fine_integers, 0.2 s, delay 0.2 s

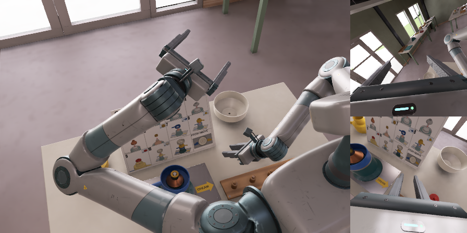R 503 -89 945, 62 22 -75, 33 -94 -1, 36. L 506 53 1521, 61 -77 -21, -76 -49 -41, 128. Camera -117 435 2130, 58 -26 -77, -43 -90 -2
50274,-8862,94513,-27908,-4664,-10510,3575,50617,5303,152060,17544,-13874,17663,12800

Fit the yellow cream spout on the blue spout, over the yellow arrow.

50218,-20066,89118,-29061,-1579,-10719,3575,50617,5283,152069,17550,-13875,17680,12800
